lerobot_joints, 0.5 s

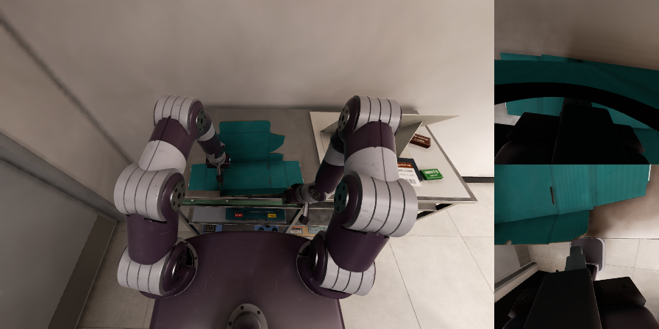R joints 11 27 41 122 -50 -28 33, 318 -160 38, 20 33 -92, 11 -94 -31, 0. L joints -11 40 28 94 -25 6 35, 479 118 31, 22 0 -98, -1 -100 -1, 6. Torso joints 825. Base. Head 0 57. Camera 11 -2 787, 55 0 -84, 0 -100 0
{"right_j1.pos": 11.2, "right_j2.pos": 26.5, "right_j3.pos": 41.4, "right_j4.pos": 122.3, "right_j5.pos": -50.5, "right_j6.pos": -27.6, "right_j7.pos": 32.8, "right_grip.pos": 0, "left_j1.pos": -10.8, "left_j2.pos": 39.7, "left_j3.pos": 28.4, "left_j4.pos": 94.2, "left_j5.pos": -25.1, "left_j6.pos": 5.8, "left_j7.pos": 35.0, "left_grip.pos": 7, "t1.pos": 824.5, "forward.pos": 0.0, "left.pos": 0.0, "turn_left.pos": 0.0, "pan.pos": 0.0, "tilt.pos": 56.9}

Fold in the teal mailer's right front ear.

{"right_j1.pos": 11.0, "right_j2.pos": 38.8, "right_j3.pos": 22.4, "right_j4.pos": 119.7, "right_j5.pos": -71.9, "right_j6.pos": -22.6, "right_j7.pos": 56.4, "right_grip.pos": 0, "left_j1.pos": -10.8, "left_j2.pos": 41.0, "left_j3.pos": 28.3, "left_j4.pos": 93.4, "left_j5.pos": -25.0, "left_j6.pos": 6.1, "left_j7.pos": 34.9, "left_grip.pos": 0, "t1.pos": 824.0, "forward.pos": -0.2, "left.pos": -0.1, "turn_left.pos": 0.0, "pan.pos": 0.1, "tilt.pos": 56.9}
